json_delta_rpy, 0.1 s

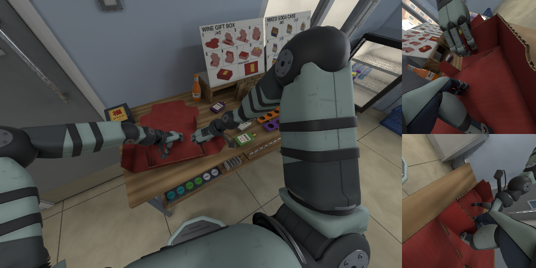R 468 -124 852, 35 -1 -94, 4 100 0, 3, tips 18 40 102, 19 49 103, 3 62 105, -11 62 102. L 504 0 812, 3 -1 -100, -54 84 -2, 81, tips 13 9 102, 18 -89 104, 2 -93 105, -10 -90 102. Base. Camera 121 -20 1369, 60 -17 -78, -28 -96 0

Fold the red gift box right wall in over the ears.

{"right": {"position": {"x": 2.1, "y": -0.3, "z": -4.9}, "grip": 0.00}, "left": {"grip": 0.90}}
